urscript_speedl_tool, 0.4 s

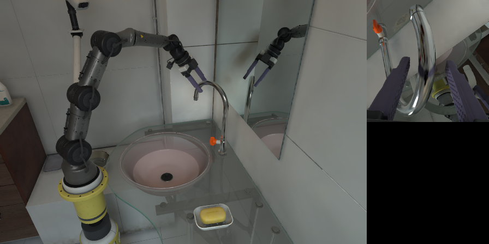R 78 424 1057, 56 82 10, 42 -39 82, 51. Camera 1516, -1 50 86, 100 2 0

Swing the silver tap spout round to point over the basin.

speedl(in_tool([0.000, 0.000, 0.000, 0.00, 0.00, 0.00]), a=5)
rq_move(194)
